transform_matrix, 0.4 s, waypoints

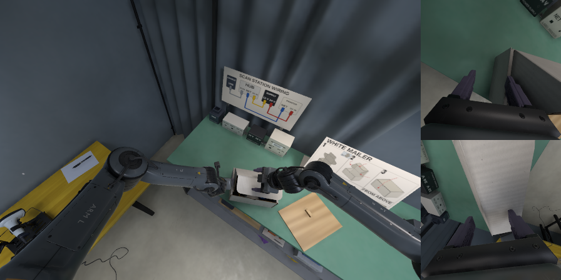R 512 -153 241, 27 34 -90, -96 1 -29, 74. L 532 -15 118, 48 -19 -86, -2 -98 21, 66. Base. Camera 230 12 943, 55 9 -83, 17 -99 0
right matrix: 0.085 -0.958 0.273 0.512 -0.941 0.013 0.337 -0.153 -0.327 -0.286 -0.901 0.241; gripper: 0.074
left matrix: 0.878 -0.015 0.479 0.532 0.088 -0.977 -0.192 -0.015 0.471 0.210 -0.857 0.118; gripper: 0.066
base: 0.000 0.000 0.000

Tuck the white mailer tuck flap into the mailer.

right matrix: 0.087 -0.956 0.280 0.519 -0.942 0.013 0.336 -0.152 -0.325 -0.292 -0.899 0.194
left matrix: 0.877 -0.011 0.481 0.532 0.083 -0.981 -0.173 -0.014 0.474 0.191 -0.860 0.113
